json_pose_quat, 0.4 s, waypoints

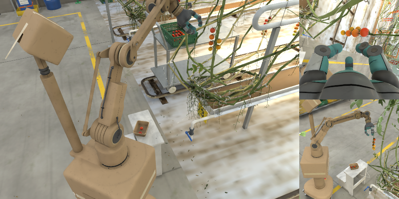R 682 -201 1367, 17 -72 -67, -69 -57 44, 37, tips 0 -29 120, 25 14 120, -25 14 120. Camera -491 -525 1874, 67 37 -65, 44 -90 -6
{"arm": {"position": [0.682, -0.201, 1.367], "rotation": [0.340, 0.857, -0.316, 0.223], "gripper": 0.037, "thumb": [0.000, -0.029, 0.120], "index": [0.025, 0.014, 0.120], "middle": [-0.025, 0.014, 0.120]}}

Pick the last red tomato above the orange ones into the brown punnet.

{"arm": {"position": [0.690, -0.242, 1.391], "rotation": [0.347, 0.841, -0.339, 0.240], "index": [0.025, 0.015, 0.120], "middle": [-0.025, 0.015, 0.120]}}
